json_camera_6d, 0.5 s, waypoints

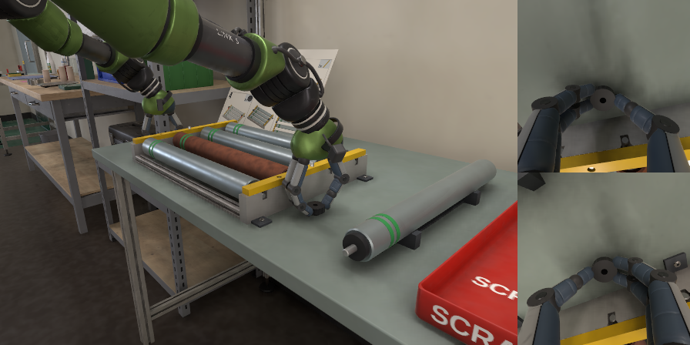R 100 55 644, 3 94 34, -94 14 -32, 23, tips 0 -21 143, 12 20 146, -12 18 145. L -279 -86 1065, 3 94 33, 94 -14 32, 24, tips 0 22 144, 12 -19 146, -12 -20 146. Base. Camera 1111, -3 -94 -34
{"right": {"position": [0.100, 0.055, 0.644], "rotation": [0.348, 0.310, -0.885, -0.937, 0.141, -0.319], "gripper": 0.023, "thumb": [0.000, -0.021, 0.143], "index": [0.012, 0.020, 0.146], "middle": [-0.012, 0.018, 0.145]}, "left": {"position": [-0.279, -0.086, 1.065], "rotation": [-0.348, -0.302, 0.888, 0.937, -0.144, 0.318], "gripper": 0.024, "thumb": [0.000, 0.022, 0.144], "index": [0.012, -0.019, 0.146], "middle": [-0.012, -0.020, 0.146]}, "base": [0.000, 0.000, 0.000]}

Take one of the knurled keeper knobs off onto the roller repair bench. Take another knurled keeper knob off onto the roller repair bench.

{"right": {"position": [0.100, 0.048, 0.641], "rotation": [0.347, 0.308, -0.886, -0.937, 0.139, -0.319], "gripper": 0.030, "thumb": [0.000, -0.025, 0.144], "index": [0.012, 0.024, 0.146], "middle": [-0.012, 0.023, 0.145]}, "left": {"position": [-0.279, -0.092, 1.062], "rotation": [-0.347, -0.306, 0.887, 0.937, -0.145, 0.317], "gripper": 0.031, "thumb": [0.000, 0.026, 0.145], "index": [0.012, -0.024, 0.146], "middle": [-0.012, -0.024, 0.146]}, "base": [0.000, 0.000, 0.001]}
